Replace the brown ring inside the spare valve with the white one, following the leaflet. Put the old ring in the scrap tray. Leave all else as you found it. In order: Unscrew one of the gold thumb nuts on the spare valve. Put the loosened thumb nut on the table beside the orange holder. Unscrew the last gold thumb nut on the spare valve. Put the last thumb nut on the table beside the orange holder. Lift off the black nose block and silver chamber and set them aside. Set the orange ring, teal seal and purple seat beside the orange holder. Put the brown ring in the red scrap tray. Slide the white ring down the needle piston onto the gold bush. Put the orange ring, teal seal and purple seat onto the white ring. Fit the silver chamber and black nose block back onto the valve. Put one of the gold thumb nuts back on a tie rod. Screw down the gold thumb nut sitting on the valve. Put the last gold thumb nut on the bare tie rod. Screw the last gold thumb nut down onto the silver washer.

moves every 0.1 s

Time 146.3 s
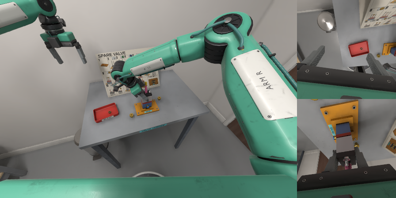C546 R493605355548586515469500595040e551519326 L401558370500600499600500502110e361520288

R501503499
hold
hold
R501498499
hold
hold
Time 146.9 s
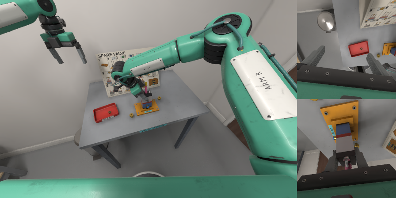C546 R493605354548587515469500595040e551520326 L401558370500600499600500502110e361520288

hold
hold
hold
R501499499500500500512
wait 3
R499496498
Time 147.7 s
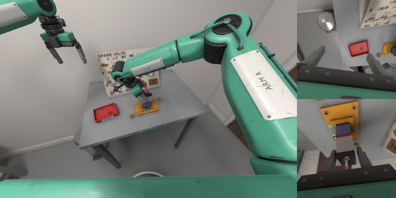C546 R493605355548587515469500595052e551520326 L401558370500600499600500502110e361520288

R495489497
R490482494
R484476491
R481480487499500504500
R479492483497500510500
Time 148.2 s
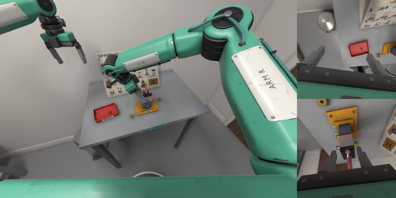C546 R486597351546588515469500595052e548516324 L401558370500600499600500502110e361520288

R481506481495500514500
R481516478495500516500
R480523477494500517500
R481527478494500517500
R484531480495500516500
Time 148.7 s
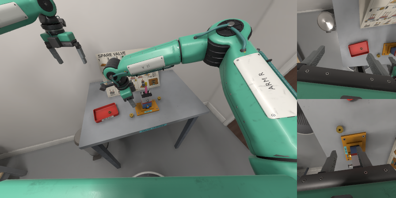C546 R475605340519598506469501595052e554524328 L401558370500600499600500502110e361520288

R487533484495500515500
R490530488496500513500e512524507
R495523494497500510500
R498514496
R500506498499500502500
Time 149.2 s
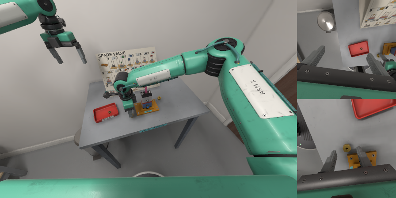C546 R470619335500600499469501595052e559534331 L401558370500600499600500502110e361520288

hold
hold
hold
R502504500501500500481
R502509500
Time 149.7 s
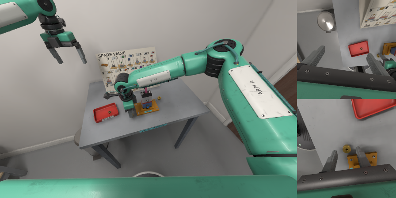C546 R470621335500600499469500595037e559535331 L401558370500600499600500502110e361520288

R501513499
R501514499
R501513499
R501510499
R501505499
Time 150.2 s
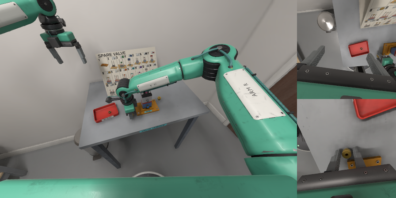C546 R470628335500600499469500595033e559539332 L401558370500600499600500502110e361520288

hold
hold
R501499499500500500484
hold
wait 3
R500499498500500500504
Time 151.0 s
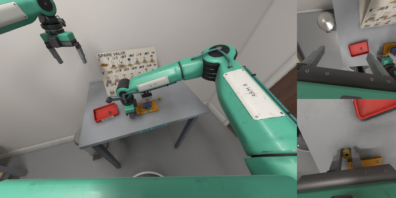C546 R470628335500600499469501595024e558539332 L401558370500600499600500502110e361520288

R501498499500499500500
R501491499500497500500
R502482500500495500500
R505471502500491500500
R509463506500486500500
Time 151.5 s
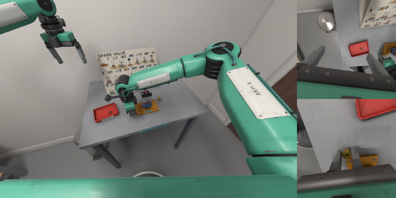C546 R471621336500600499462501592024e560536331 L401558370500600499600500502110e361520288

R512459509500483500500
R515458511500482500500
R518456514500483500500
R520455517500483500500e520483494
R521455518500483500500e519483493
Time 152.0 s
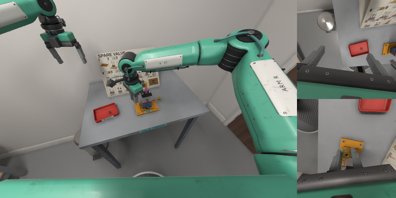C546 R479599343499600499434500576024e571527329 L401558370500600499600500502110e361520288

R522458517500483500500
R520468515500483499500
R516477512500483499500
R511491508500487500500
R507500505501492500500
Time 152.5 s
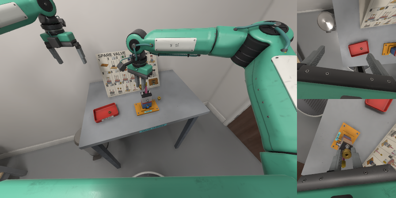C546 R488584351499600499415500553024e578524326 L401558370500600499600500502110e361520288

R504503502
R501501499500499500500
hold
R501499499
hold
R501501499
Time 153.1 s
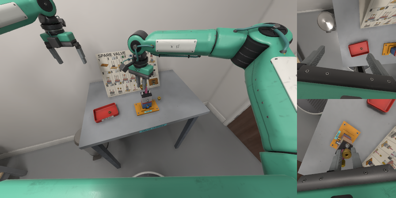C546 R488585352500600499413500550024e579524327 L401558370500600499600500502110e361520288

R501503499
R501504499
R500504500
R500505500
R501505499
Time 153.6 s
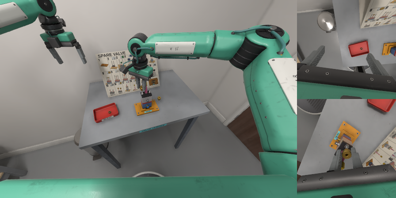C546 R488588352500600499413500550024e578526327 L401558370500600499600500502110e361520288

R501504499
R501504499
R501504499500499500500
R501504499500497500500
R501504499500491500500
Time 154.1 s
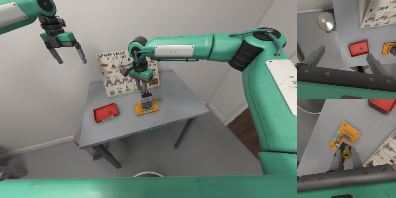C546 R488590352500600499412500548024e578527328 L401558370500600499600500502110e361520288

R502504498500485500500
R502504498501487500500
R501504499501493500500
R501502499500497500500
hold
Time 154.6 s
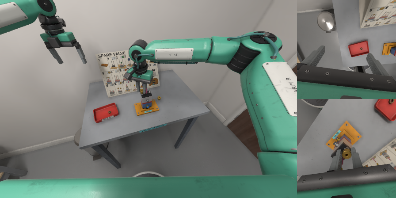C546 R488593352500600499405500533024e579530328 L401558370500600499600500502110e361520288

hold
R501499499500508500500
R500499499500519500500e497495499
R500499499500536500500
R499499500500551501500
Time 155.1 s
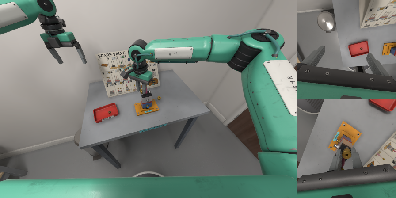C546 R488593352500600500419500558024e578527328 L401558370500600499600500502110e361520288

R499499500500558501500e495490498
R499499501500559501500
R500499501500559501500e494488497
R501499501500558501500
R501499501500558501500
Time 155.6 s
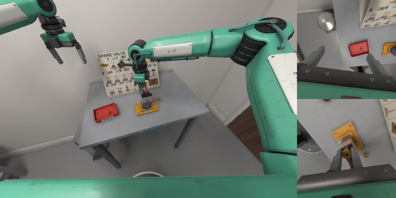C546 R487593353500600499513501599024e576521326 L401559370500600499600500502110e361520288

R502499501500555501500e494487496
R502499500500535500500
R501499499500513500500
hold
hold
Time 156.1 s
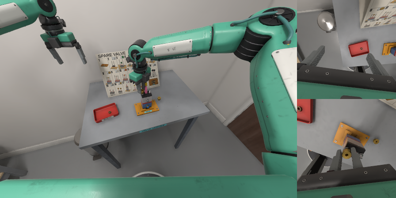C546 R488593354500600499561501579024e575517324 L401559370500600499600500502110e361520288

R501499499500492500510
R500499498500481500505
R500499497500464500500
R501499497500449500500
R501499497500441500500
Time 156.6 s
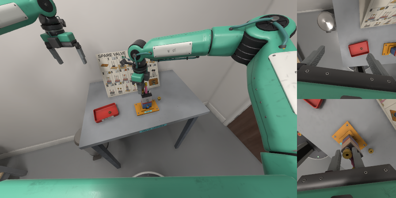C546 R487593353500600499516501599029e576521326 L401559370500600499600500502110e361520288

R501500496500440500500e502513504
R502500496500440500500
R502499497501440500500
R503499497500440500500
R504499498500444500500
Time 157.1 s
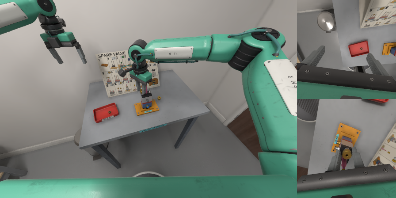C546 R488593352500600499418500558029e578528328 L401558370500600499600500502110e361520288

R503499499500464500500
hold
hold
hold
R500499499500508500488e498495499
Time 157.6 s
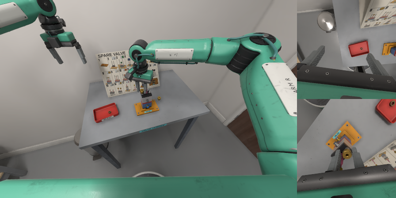C546 R488593352500600499404500529029e579530328 L401558370500600499600500502110e361520288

R500499499500519500500
R500499500500537500500
R499499500500552500500
R499499501500559500500
R500499501500560500500e494488497
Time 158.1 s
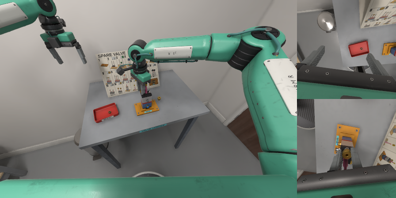C546 R487593352500600499448501585022e577526327 L401559370500600499600500502110e361520288

R500499501500560500500
R501499501500560500500
R502499501500560500500e495486495
R502499501500556500500
R502499500500535500500
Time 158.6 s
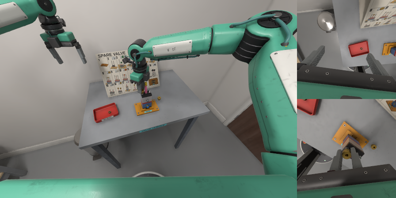C546 R487593354500600499552501585022e575518325 L401558370500600499600500502110e361520288

R502499499500513500500
hold
hold
R501499498500492500510
R501499498500481500507
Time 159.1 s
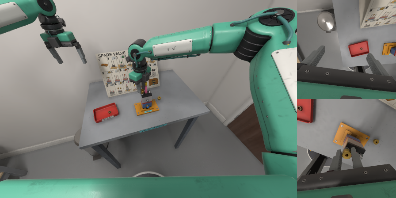C546 R487593354500600499558501581033e575517325 L401558370500600499600500502110e361520288

R500499498500463500500
R500499497500448500500
R500499497501442500500e502513505
R501499496501440500500
R502499496500440500500
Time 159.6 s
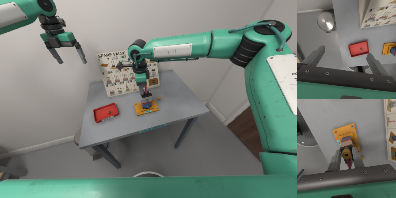C546 R487593353500600500472500596029e577524327 L401559370500600499600500502110e361520288

R503500496500440500500
R503500497500440500500e503512503
R503500498500444499500
R502499499500464500500
R502499499
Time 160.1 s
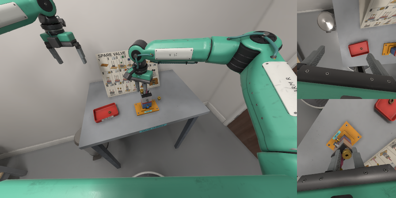C546 R488593352500600499405500531029e579530328 L401558370500600499600500502110e361520288

R502499499500498500500
hold
hold
R500499499500509500487
R500499499500520500500
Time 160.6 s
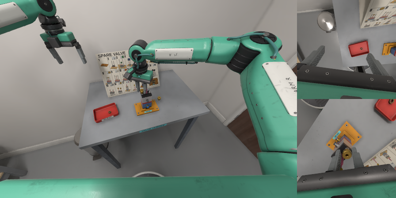C546 R488593352500600499407500537024e578529328 L401558370500600499600500502110e361520288

R499499499500537500500
R499499500500551500500e495490498
R499499501500558500500
R500499501501560500500
R500499501501561501504e495487496
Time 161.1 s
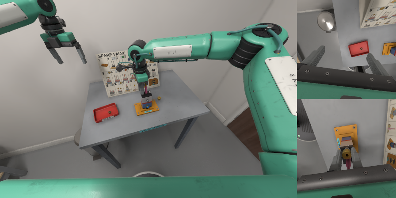C546 R487593353500600499479501598024e577525327 L401559370500600499600500502110e361520288

R501499501500560501500
R501499501500560501500
R502499501500556500500
R502498500500536500500e495491497
hold
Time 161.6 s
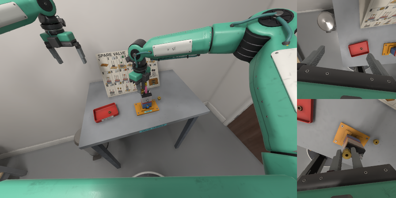C546 R487593354500600499561501579024e575517325 L401558370500600499600500502110e361520288

R501498499500502500500
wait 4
R501497498
hold
hold
R500497498500492500510
R500497498500481500505
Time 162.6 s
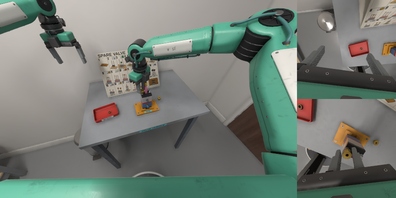C546 R487592353500600499555501584034e575517324 L401558370500600499600500502110e361520288

R500498497500463500500
R501500497500448500500
R501501497500442500500e502514505
R502500497500440499500
R501499496501440500500
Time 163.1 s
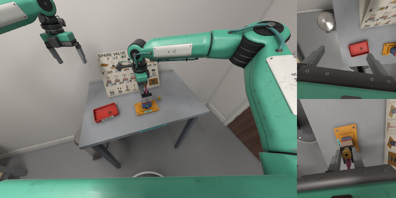C546 R487592352500600499461501592029e576523327 L401558370500600499600500502110e361520288

R502499496500440500500
R503500497500440500500e503513504
R504500498500444500500
R503499498500464500500
hold
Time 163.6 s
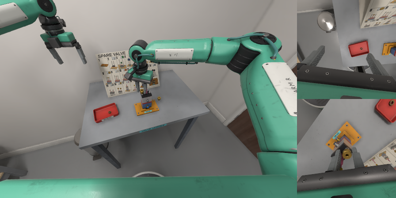C546 R488593352499600499404500529029e579530328 L401559370500600499600500502110e361520288

hold
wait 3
R501500499
hold
hold
hold
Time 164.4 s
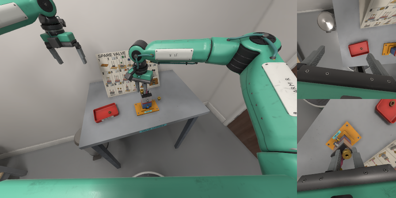C546 R488593352499600499404500530029e579530328 L401559370500600499600500502110e361520288

R501499499500508500488
R500499500500519500500
R499499500500536500500
R499499500500551500500e495491498
R499499501500559500500
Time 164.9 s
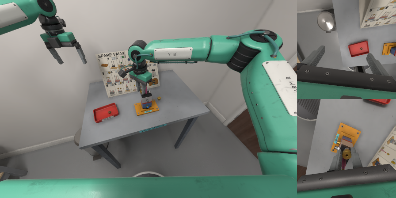C546 R487593352500600499430501572023e577527328 L401559370500600499600500502110e361520288

R500499501500560500500e494487497
R501499501500560500500
R501499501501560500500
R502499501500560500500e494487496
R502499501500556501500
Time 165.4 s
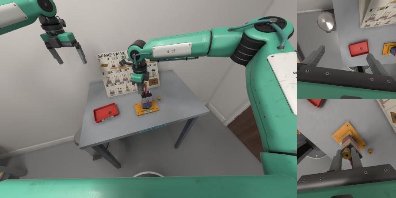C546 R487593353500600499534501594023e575520326 L401559370500600499600500502110e361520288

R502499500500536500500
R502499499500513500500
hold
hold
R501499499500492500510
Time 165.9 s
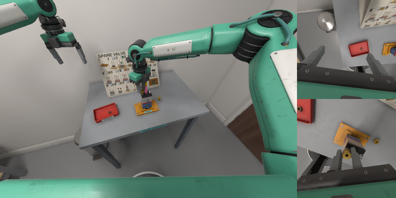C546 R487593354500600499561501579023e575518325 L401559370500600499600500502110e361520288

R501499498500481500506
R500499497501464500500
R500499497501448500500
R501499497500441500500e502515505
R502500496500440499500
